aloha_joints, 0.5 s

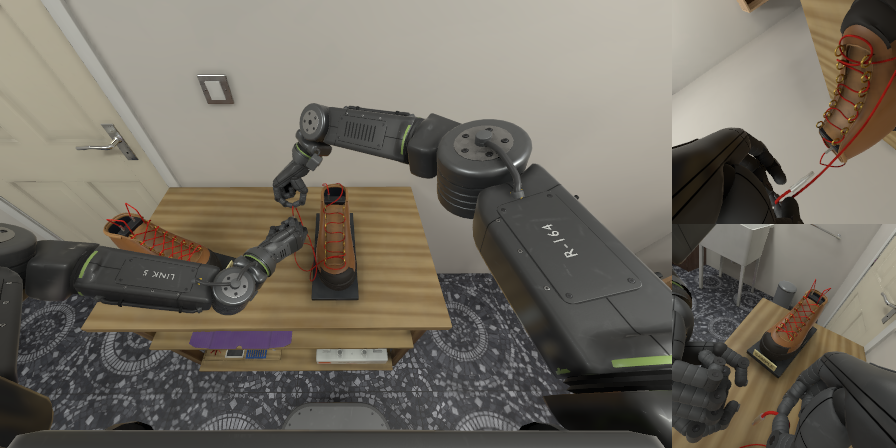R joints 94 -1 -108 51 133 -63 -37, 538 102 292, -27 -13 -95, 12 98 -16, 0, tips 15 32 91, 16 44 92, 6 37 54, -9 35 48, -18 35 44. L joints 80 51 -123 129 -39 -60 31, 501 116 274, 97 18 -17, -18 98 0, 7, tips 15 -26 91, 15 -53 92, 5 -37 62, -8 -34 56, -18 -33 50. Torso joints 854. Base. Head 0 50. Camera 132 2 719, 64 0 -77, 0 -100 0
[1.388, 0.886, -2.138, 2.244, -0.684, -1.051, 0.540, 0.08, 0.015, -0.026, 0.091, 0.015, -0.053, 0.092, 0.005, -0.037, 0.062, -0.008, -0.034, 0.056, -0.018, -0.033, 0.050, 1.641, -0.024, -1.890, 0.883, 2.328, -1.107, -0.638, 0.00, 0.015, 0.032, 0.091, 0.016, 0.044, 0.092, 0.006, 0.037, 0.054, -0.009, 0.035, 0.048, -0.018, 0.035, 0.044, 0.854, 0.000, 0.000, 0.000, 0.001, 0.874]

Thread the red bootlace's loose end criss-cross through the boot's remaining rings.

[1.383, 0.833, -2.116, 2.210, -0.646, -1.062, 0.532, 0.08, 0.015, -0.026, 0.091, 0.014, -0.053, 0.092, 0.005, -0.037, 0.062, -0.008, -0.034, 0.056, -0.018, -0.033, 0.050, 1.641, -0.025, -1.890, 0.882, 2.328, -1.109, -0.636, 0.00, 0.015, 0.039, 0.088, 0.017, 0.038, 0.088, 0.006, 0.037, 0.055, -0.009, 0.036, 0.048, -0.018, 0.034, 0.044, 0.853, 0.000, 0.000, 0.000, -0.001, 0.873]
